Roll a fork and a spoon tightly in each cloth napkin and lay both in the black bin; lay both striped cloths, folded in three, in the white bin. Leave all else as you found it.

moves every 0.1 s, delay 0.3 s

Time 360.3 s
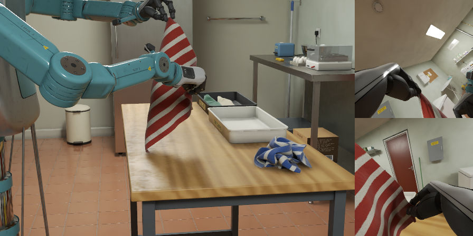C512 R514555615502560580599485508000t516540625i522551626m503545624e443535518 L497506642554553434466585540000t510455623i520458623m504446627e404497720

R498489480489502494500e500494486 L501507498501497502500
R498488481489501494500 L501508498501497502500
R498488482489501493500 L502508498502497502500
R498488482489502493500 L502507498502497501500
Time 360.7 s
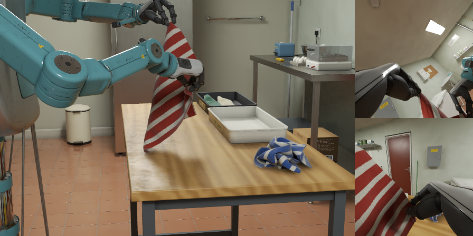C512 R513551606511571569597477508000t516540625i522550626m503545624e442534511 L498509641555555438463583541000t510455623i520458623m504446627e404498720

R497488482489502494500 L502508498502497502500
R497487483490502494500 L502508498502497502500
R497487483490502493500 L502507498502497501500
R497487485490501494500 L502507498502498501500
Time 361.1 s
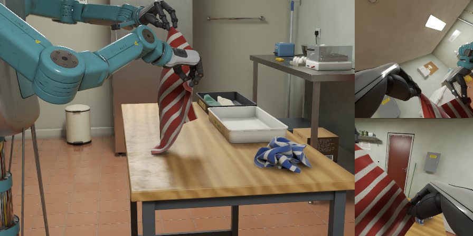C512 R513546598520580557595469510000t516540625i522550626m503545624e443530506 L499513641556558442459581541000t510454623i520458623m504446627e405500720

R497486485490501494500 L501507499501498502500
R497486486490502494500 L501507499501497502500
R497487487491502494500 L501507498501497502500
R497487488491501495500 L502506498502498501500
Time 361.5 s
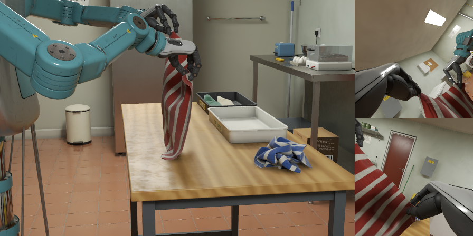C512 R512540590529585544592462513000t516540625i522550626m503546624e443527502 L500516640557561445456579542000t509454623i520458622m504446627e405501719

R498487489491501495500 L502506499502498501500
R497488490492502495500 L502506499501498501500
R497489491493502495500 L501505499501498501500
R497489491493501496500 L501504499501498501500
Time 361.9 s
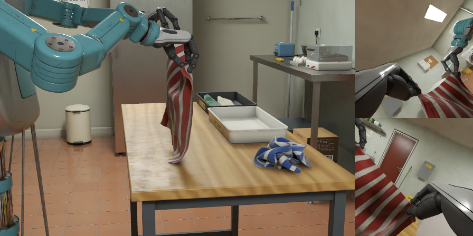C512 R511535584537587532589457516000t516541625i522550626m503546624e444523500 L501519639558563449452577542000t509453622i520459622m504445627e406503719

R498490492493501496500 L501505499501498502500
R498491492494501497500e503490496 L501505498501498501500
R498492494495501497500 L501504499501498501500
R498492495496501497500 L500503499
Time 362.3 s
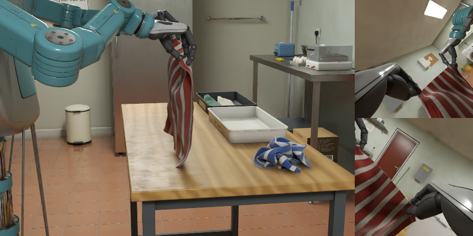C512 R510530580543588522586453519000t515541625i522550626m503546624e445521498 L501521639558565451450576541000t509453622i520459622m504445627e406505718

R499493496496501498500 L500502499501499501500
R499495497496500498500 L501502499
R499496498 Lt509477489
R500497498499501499500 L500502500
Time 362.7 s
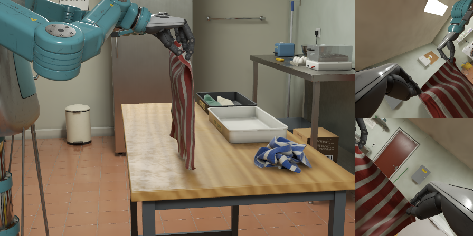C512 R509527578547587515585451521000t515541625i522550626m503546624e446518497 L501522639558566453448575541000t509453622i520459622m504445628e406506718

hold
hold
hold
hold
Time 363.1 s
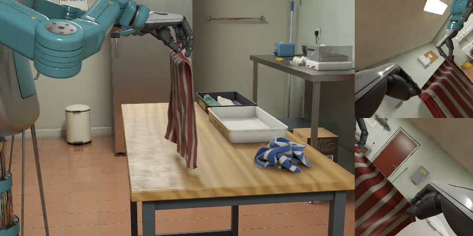C512 R509526577548587513584450521000t515541625i522550626m503546624e446517497 L501523638558567454448574542000t509453622i520459622m504445628e406507717

hold
L501499501500499500500
hold
hold
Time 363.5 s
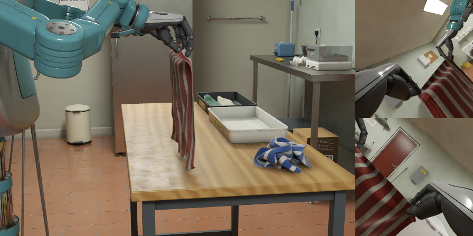C512 R509526577548587513584450521000t515541625i522550626m503546624e446517497 L501523638558567454448575542000t509453622i520459622m504445628e406507717

hold
hold
hold
hold
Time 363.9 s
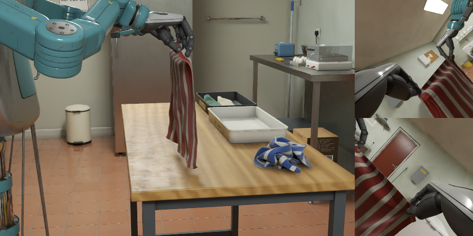C512 R509526577548587513584450521000t515541625i522550626m503546624e446517497 L502523639559567454447575541000t509453622i520459622m504445628e406507717

hold
hold
hold
hold
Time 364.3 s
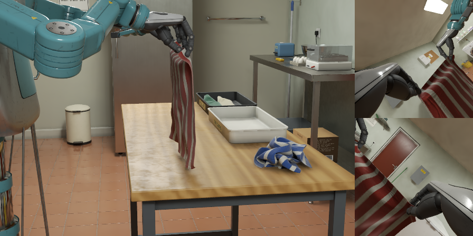C512 R509526577548587513584450521000t515541625i522550626m503546624e446517497 L502523639559567454447575541000t509453622i520459622m504445628e406507717

hold
hold
hold
hold
R500500499
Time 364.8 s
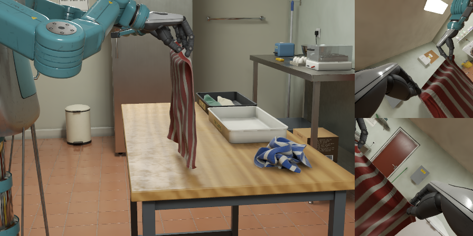C512 R509526577548587513584450521000t515541625i522550626m503546624e446517497 L502523639559567454447575541000t509453622i520459622m504445628e406507717

R500500498 L500500499 B500501500
R500500497 L500500497 B500503500
R500500496 L501500496 B500504500
R500500496 L501500496t509479490i499508495 B500505500
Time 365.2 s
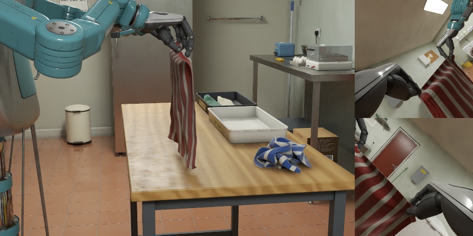C512 R509526577548587513584450521000t515541625i522550626m503546624e446517497 L502523639559567454447575541000t509453622i520459622m504445628e406507717

R501500494 L501500495 B500505500
R501500493 L501500493i499507496 B500506500
R501500492 L501500492i499506497 B499507500
R501500491 L501500491 B499509501
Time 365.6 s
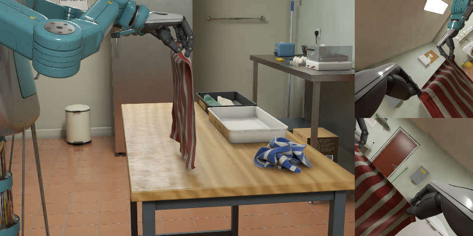C512 R509526577548587513584450521000t515541625i522550626m503546624e445517497 L502523639559567454447575541000t509451621i520463620m504445628e407508719

R501499490 L501500491 B500510501
R502500490 L502500490 B500511500
R503501488 L503500488 B500511500
R502500487 L502500487 B499512500
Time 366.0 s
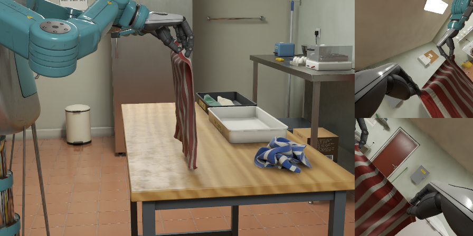C512 R509526577548587513584450522000t515541625i522550626m503546624e442516498 L501523639559567454447574541000t509450621i520463620m504444628e409510721

R502499486 L501500486 B499512500
R502500486 L502500486 B499513500
R502500485 L503500486500501500500 B500514501
R503500484 L503500485 B500515501
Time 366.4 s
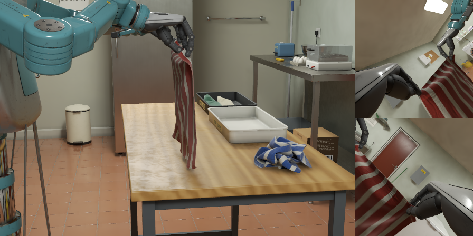C512 R509526577548587513584450522000t515541625i522550626m503546624e439516499 L502523638559567454447574541000t509450621i520463620m504444628e411512723

R503500485 L503500485 B499515501
R502500483e491492487 L502500484 B499516500
R502500482 L502500483 B499516500
R503500483 L503500482 B500517500
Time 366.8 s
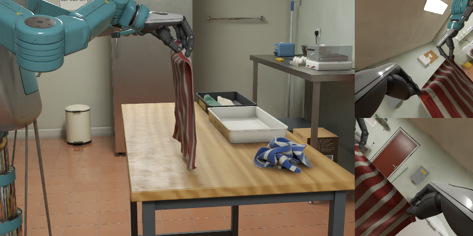C512 R509526577548587513584450522000t515541625i522550626m503546624e434514500 L502523638558567454447574541000t509450621i520463620m504444628e414514725

R503500483 L503500483 B500517501
R503500482 L503499483 B499517501
R502500482 L503500483 B499517501
R502500481 L502500481 B499517500
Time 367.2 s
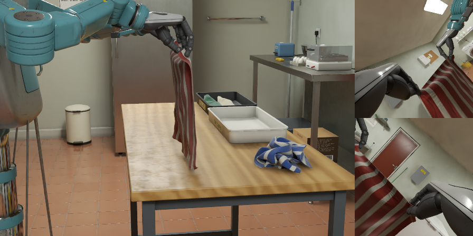C512 R509526577548587513584450522000t515541625i522550626m503546624e429511502 L502523638558567454448574541000t509450621i520463620m504444628e417517728

R503500482 L503500482 B499517500
R503500482 L503500483 B499517500
R502500483 L503500483 B500517501
R502500483 L502500482 B500516501
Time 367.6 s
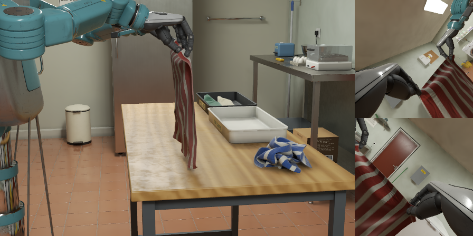C512 R509526577548587513584450522000t515541625i522550626m503546624e424509505 L502523638558567454448574541000t509450621i520463620m504444628e420519729

R503500483 L503500483e509501488 B499516500
R503500482 L503500483 B499516500
R502499483 L502499484 B499516501
R502500485 L502499485 B500515501
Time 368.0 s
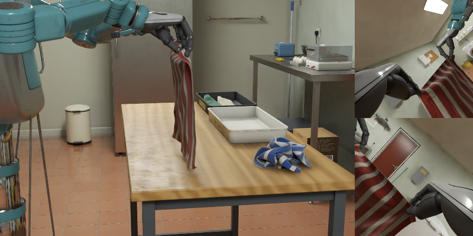C512 R509526577548587513584450522000t515541625i522550626m503546624e419506509 L502523638558567454447574541000t509450621i520463620m504444628e422521731

R503500485499501500500 L503500485 B500514500
R503500485 L503500485 B499514500
R502500485 L502500486 B499513500
R501500487 L501499488 B500512500
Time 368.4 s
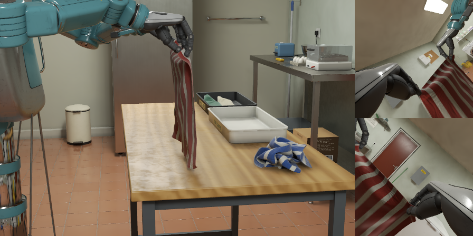C512 R509526577548587513584450522000t515541625i522550626m503546624e414504513 L502523639559567454447574541000t509450621i520463620m504444628e424522732

R502500488 L502500488 B500512501
R503501488 L503500488 B499511501
R502500489 L502500490 B499510500
R500499490 L500499490 B500509500
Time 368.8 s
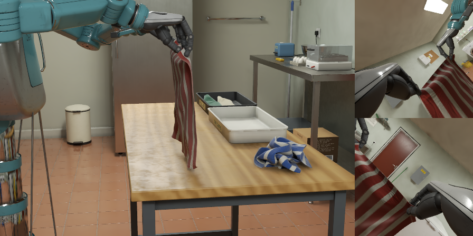C512 R509526577548587512584450522000t515541625i522550626m503546624e411502517 L502523638559567454447574541000t509450621i520463620m504444628e425523733

R501500491 L501500491 B500508500
R502501493 L502501493 B500507500
R501500494 L502500494 B500506500
R500499495 L500499495500501500500 B500505500
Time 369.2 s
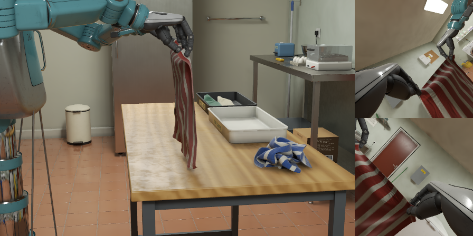C512 R509525577548587512584450522000t515541625i522550626m503546624e408501520 L501522638559567454447574541000t509450621i520463620m504444628e426524733

R501499495 L500500496 B500504500
R501500496 L501500497 B500503500
L501500498
L500500499
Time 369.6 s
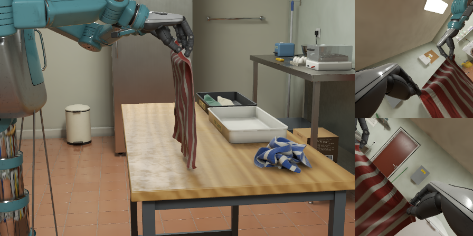C512 R509526577548587512584450522000t515541625i522550626m503546624e407500521 L502523638558567454448574541000t509450621i520463620m504444628e426523733

hold
hold
hold
L499500500
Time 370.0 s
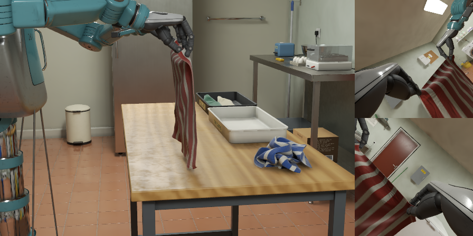C512 R509526576548587512584450522000t515541625i522550626m503546624e407500522 L502523638558567454448574541000t509450621i520463620m504444628e426523733

R502500502500496500500 L493502498500497500500
R505500505500493500500 L486503497501494501500
R507499507500491500500 L482504496501492501500
R507499507500491500500 L481504496500491501500
